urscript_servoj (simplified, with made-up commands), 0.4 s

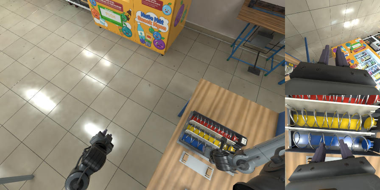R joints -4 75 -90 118 25 -58 -63, 80 -408 72, 16 -30 -94, -73 -68 9, 46. L joints -1 25 -35 119 -24 -67 -11, 418 67 220, 52 -25 -82, 85 25 46, 24. Torso joints 668. Base. Camera 214 -30 940, 39 -22 -90, -49 -87 0
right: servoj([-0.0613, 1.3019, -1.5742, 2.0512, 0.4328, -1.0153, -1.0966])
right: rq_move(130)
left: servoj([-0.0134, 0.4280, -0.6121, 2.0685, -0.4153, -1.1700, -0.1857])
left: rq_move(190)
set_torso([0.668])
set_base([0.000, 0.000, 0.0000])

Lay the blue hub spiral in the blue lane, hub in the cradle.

right: servoj([-0.0624, 1.2940, -1.5759, 2.0394, 0.4409, -1.0091, -1.1008])
right: rq_move(97)
set_base([0.000, 0.000, 0.0002])
